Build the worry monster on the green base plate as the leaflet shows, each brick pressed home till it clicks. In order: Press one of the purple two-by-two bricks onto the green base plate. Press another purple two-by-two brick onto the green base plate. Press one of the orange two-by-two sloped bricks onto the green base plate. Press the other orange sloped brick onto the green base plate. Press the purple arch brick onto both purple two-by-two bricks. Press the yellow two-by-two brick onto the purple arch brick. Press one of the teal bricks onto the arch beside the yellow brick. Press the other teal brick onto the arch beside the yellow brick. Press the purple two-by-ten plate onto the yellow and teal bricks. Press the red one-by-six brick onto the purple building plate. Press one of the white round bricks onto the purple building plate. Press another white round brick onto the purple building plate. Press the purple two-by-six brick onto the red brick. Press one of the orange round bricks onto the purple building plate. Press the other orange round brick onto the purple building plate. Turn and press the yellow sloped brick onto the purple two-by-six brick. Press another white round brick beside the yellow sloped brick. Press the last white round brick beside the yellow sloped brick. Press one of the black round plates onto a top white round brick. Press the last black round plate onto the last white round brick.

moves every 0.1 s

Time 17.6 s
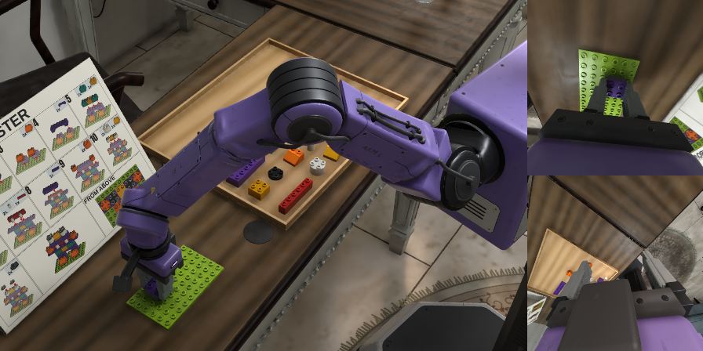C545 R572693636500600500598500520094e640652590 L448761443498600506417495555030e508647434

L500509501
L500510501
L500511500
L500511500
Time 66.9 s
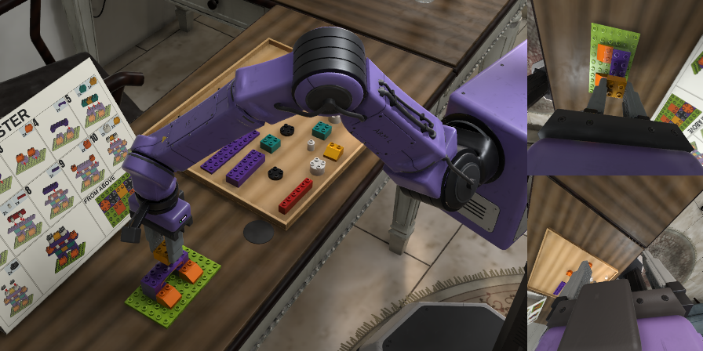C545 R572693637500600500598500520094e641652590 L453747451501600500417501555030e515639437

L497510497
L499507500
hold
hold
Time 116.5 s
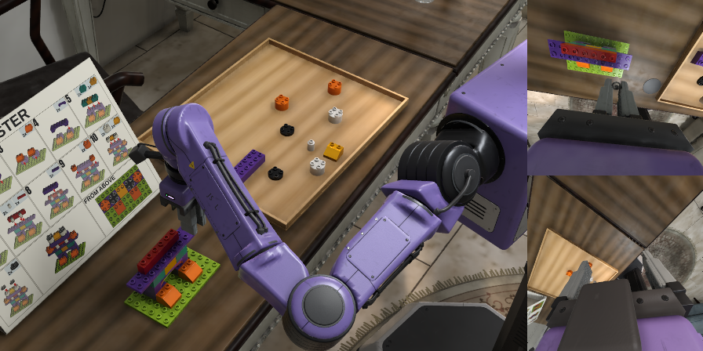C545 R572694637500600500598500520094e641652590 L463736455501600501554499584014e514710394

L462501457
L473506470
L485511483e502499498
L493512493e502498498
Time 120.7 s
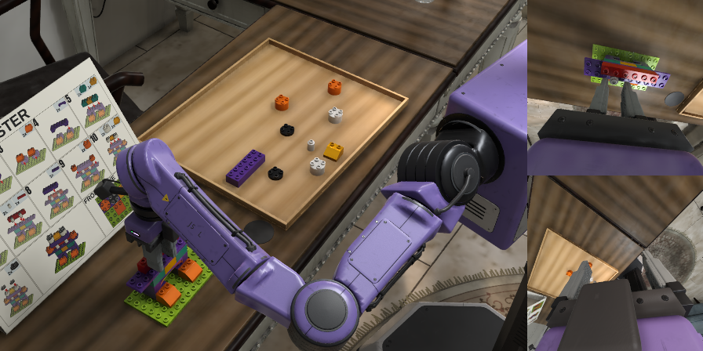C545 R572693636500600500598500520094e641652590 L453742445501600500553500585025e515711394

L542486554500500500500
L549495563
L553502567
L554506568
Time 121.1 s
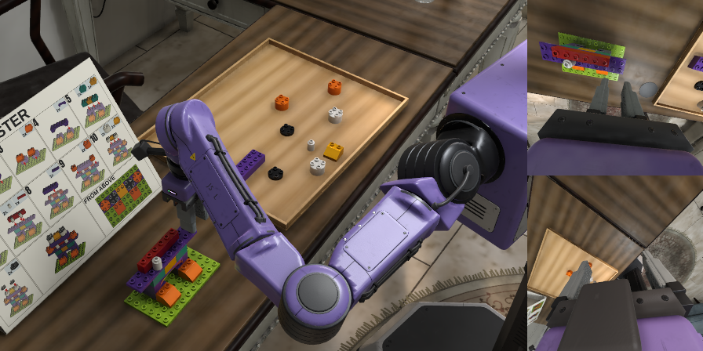C545 R572693637500600500598500520094e641652590 L465738461500600500553500585025e511704396

L554510568
L554513568
L554515568
L554516568
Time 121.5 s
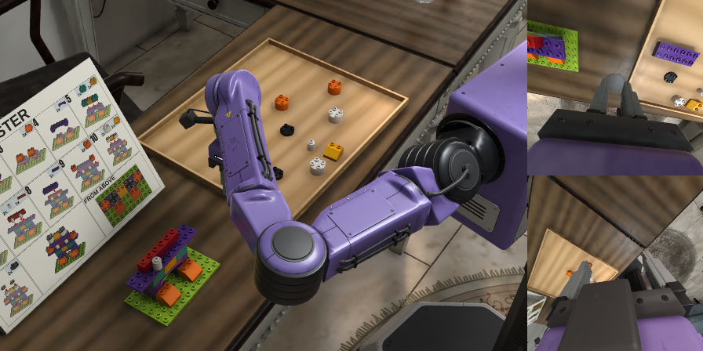C545 R572693636500600500598500520094e641652590 L485741486500600499553501585025e503691405

L554516568
L554516568
L554516569
L553516569
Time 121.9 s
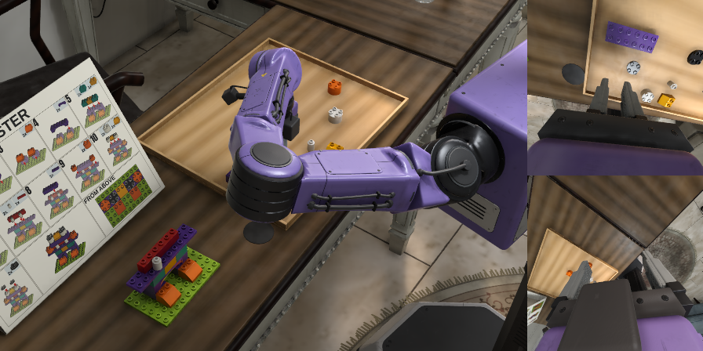C545 R572693637500600500598500520094e641652590 L503746508500600499553501585025e495674428

L552515567e498475584
L549515563e504485579
L541516551e506494564
L531517539502500500500
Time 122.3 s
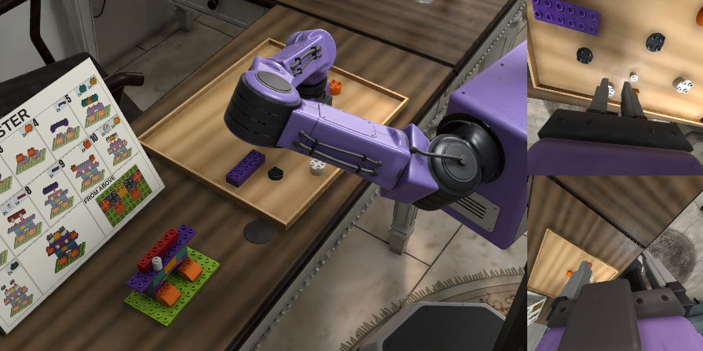C545 R572694637500600500598500520094e641652590 L517750527500600499553501585025e495667455

L518516523
L508514511
L501511504
L499508501
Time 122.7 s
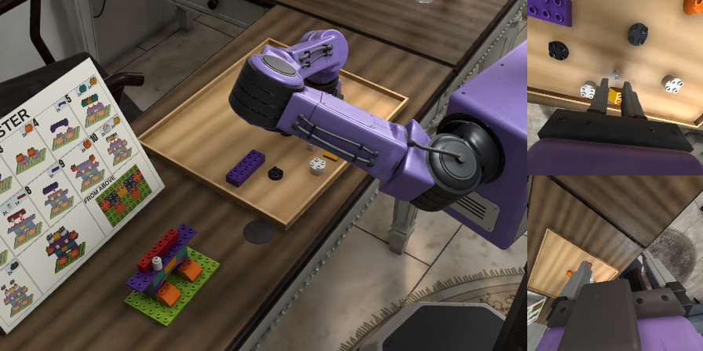C545 R572693637500600500598500520094e641652590 L523755535500600500553500585025e496668463

hold
hold
hold
L500509500
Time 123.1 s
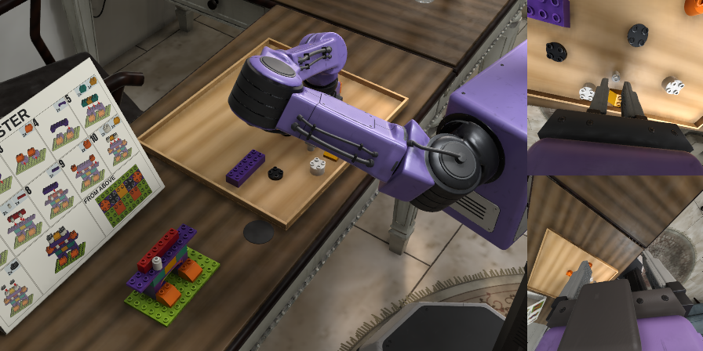C545 R572693637500600500598500520094e641652590 L523756535500600500553500585025e496668463

L499516500
L499520501
L498517501
L499512500
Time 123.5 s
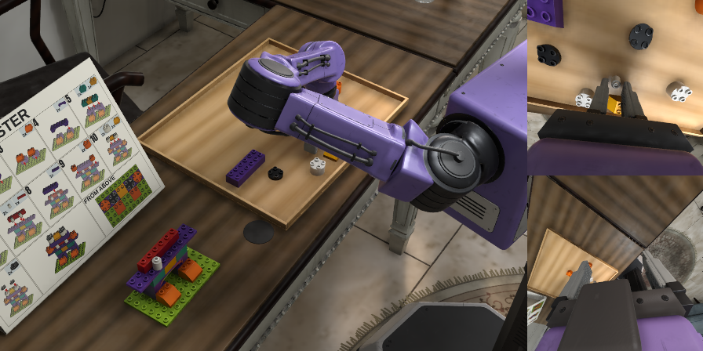C545 R572693637500600500598500520094e641652590 L523761535500600500553500585025e496670465

L499506500500501500475
hold
L500501500
L501501500500500500500
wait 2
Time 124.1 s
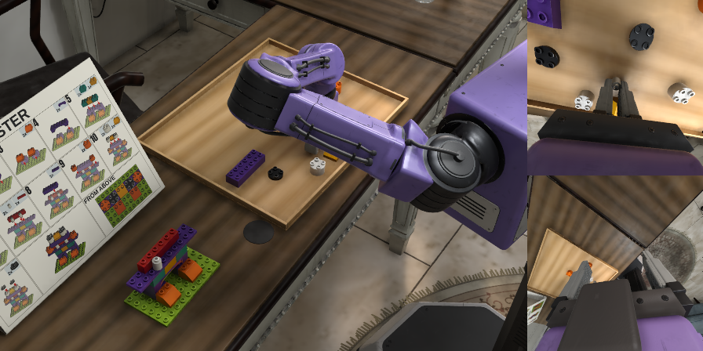C545 R572693637500600500598500520094e641652590 L523763535500600500554500584014e496671465

L500501500
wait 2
L500491500
L498480498e500492489
L490468488
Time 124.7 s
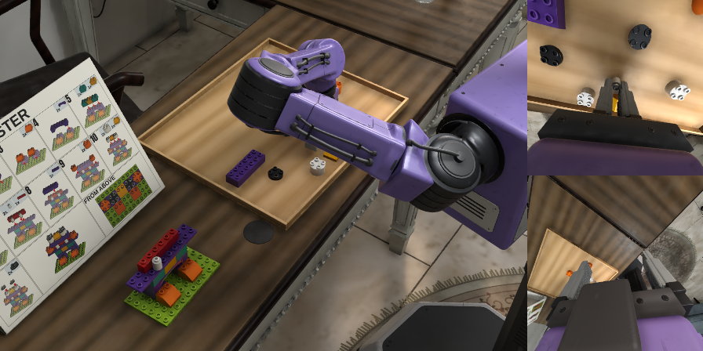C545 R572694637500600500598500520094e641652590 L522759535500600500554500584014e496670464

L480465474
L468470458
L459477446e496505427
L453484439e499515420
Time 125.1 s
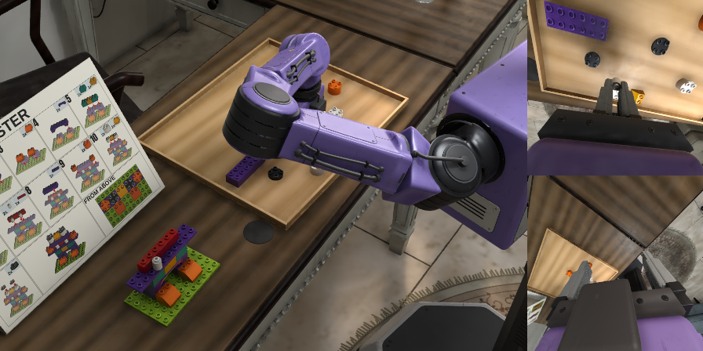C545 R572694637500600500598500520094e640652590 L514749524500600501554499584014e494668447

L451487436e504524418
L451488436e510530421
L452488436e516537425
L452488436e520545434
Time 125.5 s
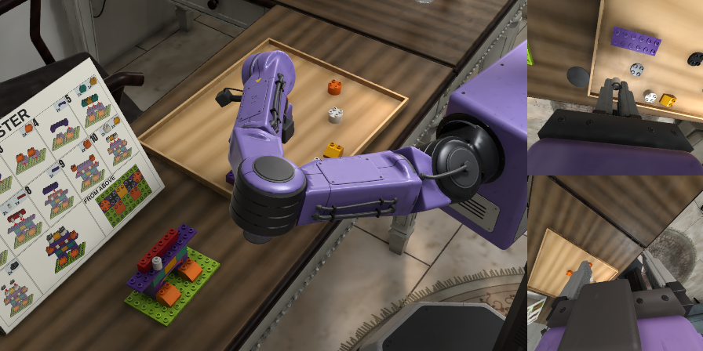C545 R572693637500600500598500520094e641652590 L496744501500600501554499584014e497678420

L451489436
L451489436
L451489436
L451488436
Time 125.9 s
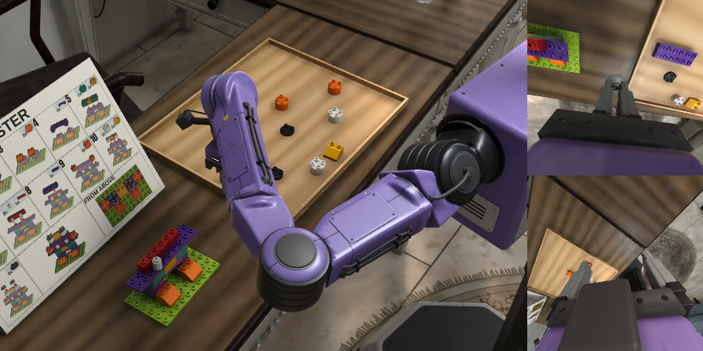C545 R572693636500600500598500520094e640652590 L480740480500600501554499584014e505695402

L451488436
L452489438
L455491442
L463496452
